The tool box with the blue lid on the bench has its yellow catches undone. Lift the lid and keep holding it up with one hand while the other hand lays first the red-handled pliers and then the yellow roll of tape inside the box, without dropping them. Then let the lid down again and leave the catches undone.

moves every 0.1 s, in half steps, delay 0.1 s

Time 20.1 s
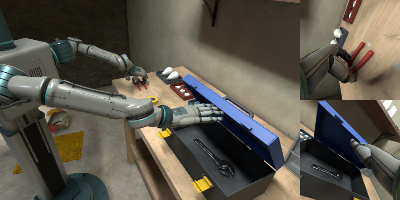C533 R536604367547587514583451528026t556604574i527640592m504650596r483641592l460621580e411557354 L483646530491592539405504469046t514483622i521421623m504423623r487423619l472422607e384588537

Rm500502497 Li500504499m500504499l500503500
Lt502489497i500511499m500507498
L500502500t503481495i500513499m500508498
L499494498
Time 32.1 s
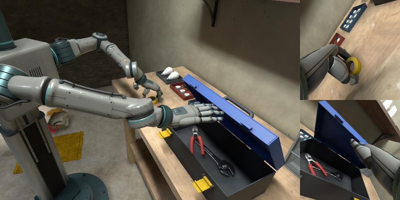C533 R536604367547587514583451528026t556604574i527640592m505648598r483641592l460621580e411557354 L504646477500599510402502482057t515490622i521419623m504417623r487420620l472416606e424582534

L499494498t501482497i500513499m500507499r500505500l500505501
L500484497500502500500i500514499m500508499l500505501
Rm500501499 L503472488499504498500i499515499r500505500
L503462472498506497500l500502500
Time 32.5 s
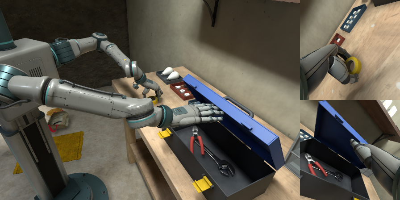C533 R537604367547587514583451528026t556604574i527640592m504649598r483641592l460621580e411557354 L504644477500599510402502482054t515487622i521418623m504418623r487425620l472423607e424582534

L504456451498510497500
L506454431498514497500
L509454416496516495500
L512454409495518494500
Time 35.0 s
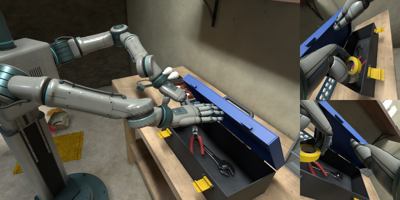C533 R536604367547587514583451528026t556604574i527640592m505649597r483641592l460621580e411557354 L527612397515598488411519542054t515487622i521418623m504418623r487427620l472425607e463563493

L532524479499506498500
Rm500502498 L539528472500508497500
L542534466500510497500
L540536460498512497500
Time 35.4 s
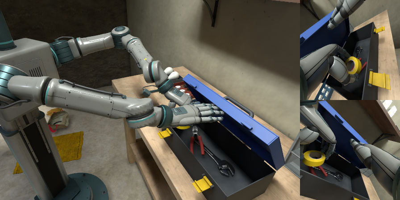C533 R536604367547587514583451528026t556604574i527640592m505650597r483641592l460621580e411557354 L533617393516598487414520546054t515487622i521418623m504418623r487427620l472425607e466564488

L535540457498512497500e513526452
Rm499500500 L529540453499512498500e510528448
L525538452497512500500e509528444
Rm499499500 L523538448496512501500
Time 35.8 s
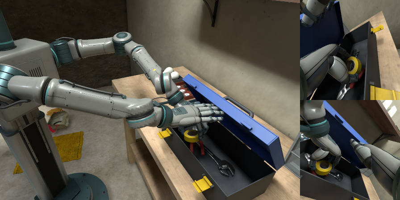C533 R537604367547587514583451528027t556604574i527640592m504650596r483641592l460621580e411557354 L542626382515598484419522555054t515487622i521418623m504418623r487427620l472425607e469570473

Rm500499500 L518538449495512504500t499484497
Rm500501498 L515536452497514505500
L513536459498512504500
L510534464497510502500
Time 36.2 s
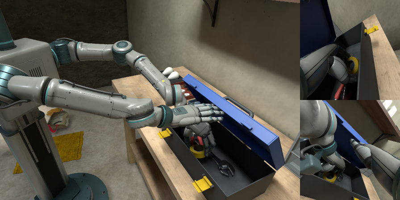C533 R536604367547587514583451528026t556604574i527640592m504649597r483641592l460621580e411557354 L546634372511598481423520561054t515488623i521418623m504418623r487427620l472425607e469576463

L507530477497506502500
L503528488
L502520496
Rm501501499 L500514500
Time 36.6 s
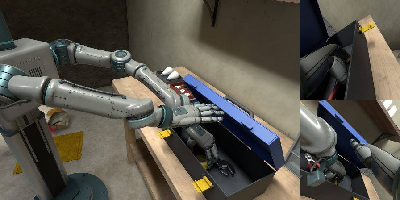C533 R537604367547587514583452528026t556604574i527640592m504650596r483641592l460621580e411557354 L547641367508598479426519564054t514488623i521418623m504418623r487427620l472425607e467583453

hold
L500502500t501483497
Rm501500500 L500502500
hold
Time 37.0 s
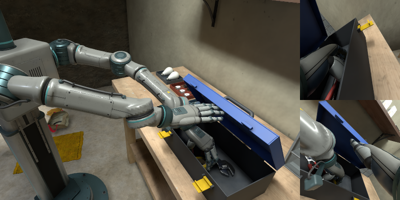C533 R536604367547587514583451528026t556604574i527640592m505650596r483641592l460621580e411557354 L547642367508598479426520564054t514488623i521418623m504418623r487427620l472425607e467583453

Rm500500501 L500502500500502500500t501487498i500511500m501506500
Lt500496500i500504500m500502500
Rm499500500 Lt500501500i500499500m500499500r500499500l500499500
Rm499501498 Lt500503500i500497500m500497500r500496500l500497500
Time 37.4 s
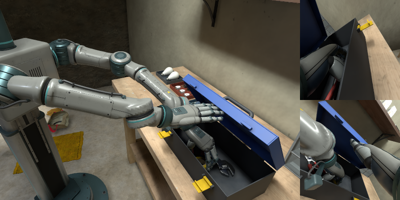C533 R536604367547587514583451528026t556604574i527640592m505650597r483641592l460621580e411557354 L547643367508598480426520565055t514488623i521418623m504418623r487427620l472425607e467583453

Rm500502497 Lt500505500i500495500m500495500r500494500l500495499
Lt500510499i500491499m500490500r500484500l501486496
Rm500501499 Lt500507499i500494499m500494500r500485499
Lt501504499i500498500r500490499l500492497
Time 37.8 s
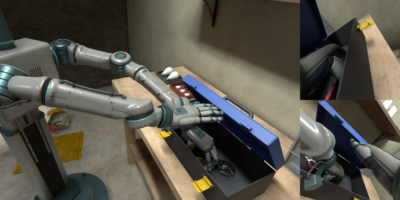C533 R537604367547587514583451528026t556604574i527640592m505650597r483641592l460621580e411557354 L548643367508598480426520565067t514494623i521411623m504411623r487418620l473418606e467584453

L500498500l499496499
L500488500t500499500
L500476503
L496466511499496498500t500499500
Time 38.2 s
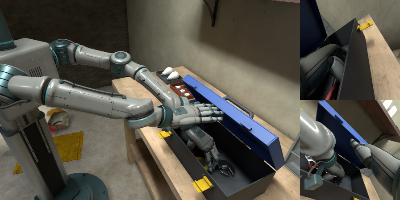C533 R537604367547587514583451528026t556604574i527640592m505650597r483641592l460621580e411557354 L547642367508598479426520565073t515497622i521409622m504408623r487409619l472409603e467583453

Rm499500499 L493460521499494498500e510474541
L488456533499492498500
L484460544499490498500
Rm500500499 L480462549499488498500
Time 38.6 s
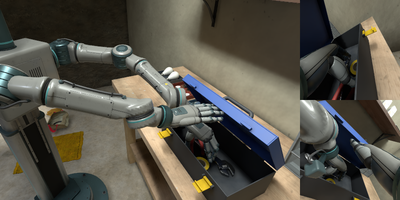C533 R536604367547587514583451528026t556604574i527640592m504649597r483641592l460621580e411557354 L546633371510597479424521562072t515496622i521409622m504409623r487408619l472408603e469577462

L479460550497488500500
Rm500501498 L477458552497488500500
Rm500503497 L474454554497488500500e488476571
Rm500503497 L467454552498488501500e485484568
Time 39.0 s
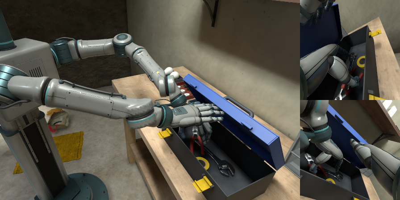C533 R536604367547587514583451528026t556604574i527640592m504648597r483641592l460621580e411557354 L541624382514597478419524554072t515496622i521409622m504409623r487408619l472408603e468568477

L461454547497486502500e481486566
Rm500501499 L450458543497486502500
L440464543497484502500
Rm501500500 L431470548495482504500
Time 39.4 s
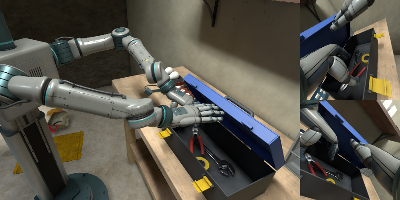C533 R537604367547587514583451528027t556604574i527640592m504651595r483641592l460621580e411557354 L532614392516596476414525544072t515496622i521409622m504409623r487408619l472408603e464565492

R500502500m501499502 L424474553494482505500
R492508496500500497500 L427474563495482507500
R482518494m500499501 L435476575495480507500
R476526489502500496500 L444476581495480507500
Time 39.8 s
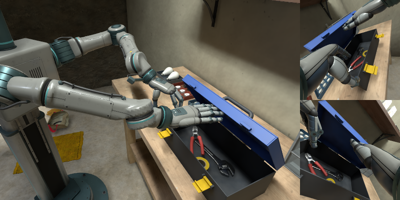C533 R536605367547587514582451528026t556604574i527640592m505649598r483641592l460621580e410557352 L517608404517595474408525531072t515496622i521409622m504409623r487408619l472408603e457565507

R472536487503500495500 L451474586493480508500
R471540490504500492500 L464472577493480508500
R474542490504500492500m499502498 L480466562493478508500t500495500i500506500m500506500r500507500l500505502
R478544489503500495500 L506464523495478507500t500489500i500512500m500512500r500513500l500510503
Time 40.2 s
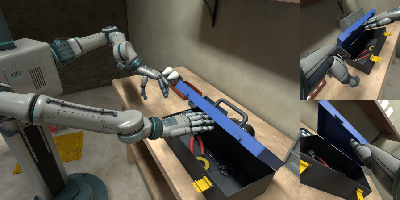C533 R530613365551585515580447526025t556604574i527640592m505648598r483641592l460621580e405561340 L506602422518594470404523514072t515496622i521409622m504409623r487408619l472408603e444571522

R480546491503500495500m500501499 L530464489497480505500t500489500i500511500m500512500r500512500l500511503
R483548491502500493500m500501498 L547466465497482505500t500492500m500505500r500505500l500503501
R485548491502498493500 L554468452497484502500t500501500r500502500l500503501e553464438
R489536493503498495500m500502498 L553472448497486500500t500499500i500505500m500502500
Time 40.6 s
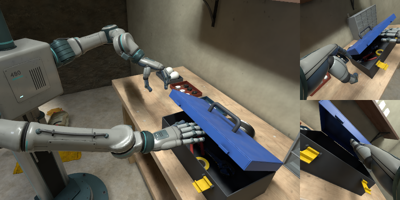C533 R525624362555582517578442525026t556604574i527640592m504649598r483641592l460621580e399577330 L512593420519593469402519497048t515484622i521422623m504420623r487421619l472418606e451565515

R492528496m500501500 L556474448496484501500t500501500i500501500
R496514498503500498500m500501499 L558476448496484501500t500497500
Rm500502497 L558480451497486500500t500497500i500501500m500502500
Rm500502497 L562484453497486500500t501489498i500505500m500503499
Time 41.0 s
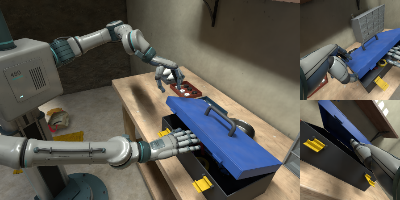C533 R524629361557580518576440525026t556604574i527640592m504649598r483641592l460621580e398582329 L523588410521592468402517486047t515485622i521423623m504422623r487422619l472420607e458559503

Rm499500500 L565490453496484501500t500498500i500501500m500501500
Rm500501499 L566494455496484501500t499502500i500497500m500499500e524492424
Rm500502497 L565494456496486498500e519500428
L567496456496486498500e516500421
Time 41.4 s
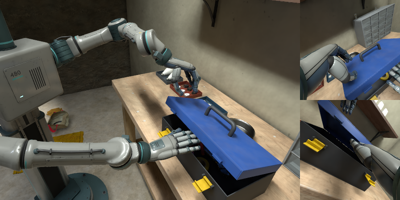C533 R524629361557580519576440525026t556604574i527640592m504649598r483641592l460621580e398582328 L537585400523592468404515475041t515480622i521425623m504424623r487422619l472420607e464555487

Rm500504495 L569496458496486498500
Rm500502497 L567498459496486498500
Rm500502497 L566498460494486499500
Rm500502497 L553498468497490500500
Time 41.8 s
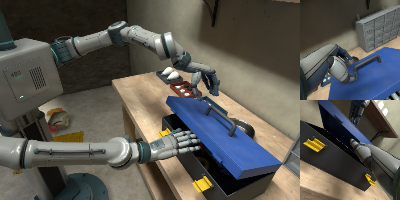C533 R524629362557580519576440525027t556604574i527640592m504651596r483641592l460621580e398582329 L552585390525591468408513464045t515482622i521423623m504423623r487422619l472420607e466555468

Rm500501499 L538498477499492498500
L520500489
hold
Rm499502497
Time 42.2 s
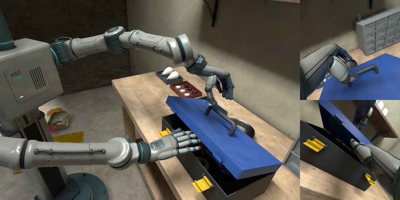C533 R524629361557580519576440525027t556604574i527640592m505651596r483641592l460621580e398582329 L561585385527591468410512459045t515482622i521423623m504423623r487422619l472420607e465557453

Rm500501498
Rm500502497 L500500500t500495500i500505500m500505500r500505500l500505501
Rm500500499 L500508497
L499518496i500504500m500505500r500505500l500505501
